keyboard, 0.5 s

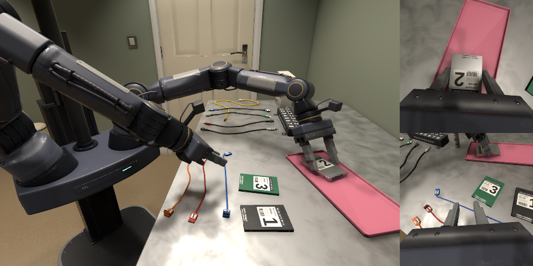R 36 309 495, 70 65 31, 41 0 -91, 30. L 339 352 515, 21 82 -54, -93 0 -36, 69. Camera 377, -2 42 91, 100 5 0

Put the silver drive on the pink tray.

L> f4 z14
